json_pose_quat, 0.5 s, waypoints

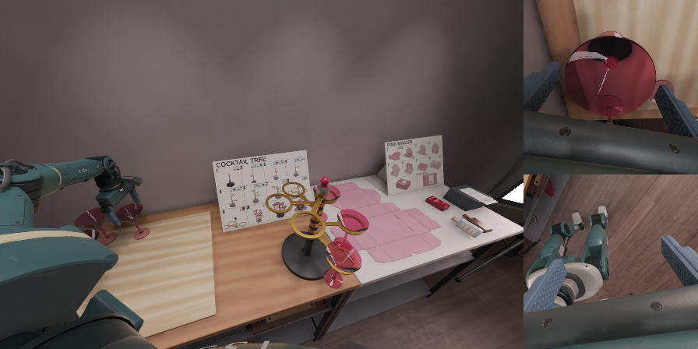R 215 -250 472, 0 0 -100, 0 -100 0, 110. L 325 727 153, 0 0 -100, -91 -41 0, 110. Base. Head 25 34. Camera 109 38 661, 75 35 -56, 43 -90 0
{"right": {"position": [0.215, -0.250, 0.472], "rotation": [0.000, -1.000, 0.000, 0.000], "gripper": 0.110}, "left": {"position": [0.325, 0.727, 0.153], "rotation": [0.002, -0.839, 0.543, 0.000], "gripper": 0.110}, "base": [0.000, 0.000, 0.000], "head": [0.440, 0.600]}

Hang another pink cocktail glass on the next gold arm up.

{"left": {"position": [0.326, 0.727, 0.144], "rotation": [0.002, -0.840, 0.542, -0.001], "gripper": 0.101}}
